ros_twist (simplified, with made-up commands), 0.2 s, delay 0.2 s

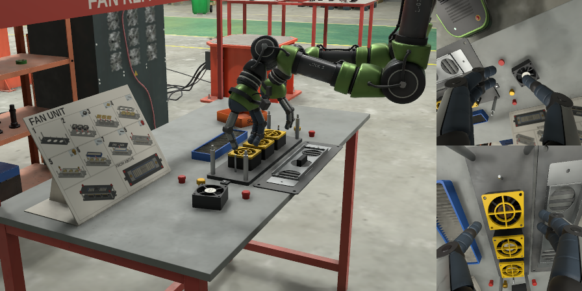R 574 -100 98, -1 0 -100, -100 0 1, 96, tips 0 -57 145, 12 56 146, -12 55 146. L 471 344 178, 0 0 -100, 43 91 0, 44, tips 0 31 145, 12 -30 146, -12 -30 146. Base. Camera -131 1616 647, 45 -83 -32, -88 -47 -1

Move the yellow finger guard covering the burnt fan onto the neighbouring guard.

right_twist: {linear: {x: 0.000, y: 0.001, z: -0.050}, angular: {x: 0.00, y: 0.00, z: 0.00}}
right_gripper: {position: 0.096}
right_thumb: {thumb_x: 0.000, thumb_y: 0.000, thumb_z: 0.000}
right_index: {index_x: 0.000, index_y: 0.000, index_z: 0.000}
right_middle: {middle_x: 0.000, middle_y: 0.000, middle_z: 0.000}
left_twist: {linear: {x: 0.000, y: 0.000, z: 0.000}, angular: {x: 0.00, y: 0.00, z: 0.00}}
left_gripper: {position: 0.044}
left_thumb: {thumb_x: 0.000, thumb_y: 0.000, thumb_z: 0.000}
left_index: {index_x: 0.000, index_y: 0.000, index_z: 0.000}
left_middle: {middle_x: 0.000, middle_y: 0.000, middle_z: 0.000}
cmd_vel: {linear: {x: 0.000, y: 0.000}, angular: {z: 0.00}}
